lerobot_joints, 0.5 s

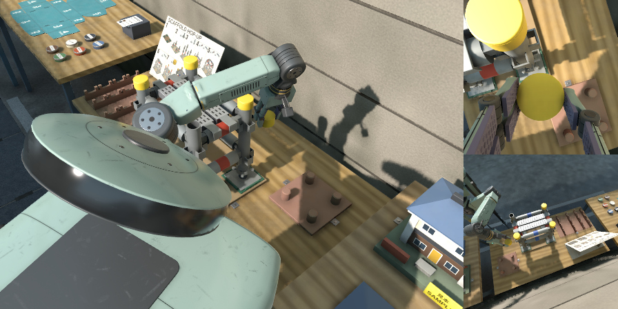R joints -57 114 77 90 85 102 92, 774 125 1033, 20 27 -94, 80 -59 0, 49. Torso joints 602. Base. Camera -76 -272 1770, 61 38 -69, 53 -85 0
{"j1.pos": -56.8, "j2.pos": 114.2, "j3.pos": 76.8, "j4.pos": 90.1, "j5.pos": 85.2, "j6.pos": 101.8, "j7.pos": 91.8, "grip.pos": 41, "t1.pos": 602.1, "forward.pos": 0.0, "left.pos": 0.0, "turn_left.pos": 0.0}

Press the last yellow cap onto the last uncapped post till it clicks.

{"j1.pos": -75.7, "j2.pos": 113.7, "j3.pos": 62.4, "j4.pos": 101.7, "j5.pos": 80.2, "j6.pos": 104.0, "j7.pos": 108.4, "grip.pos": 33, "t1.pos": 601.5, "forward.pos": 0.0, "left.pos": 0.1, "turn_left.pos": 0.0}
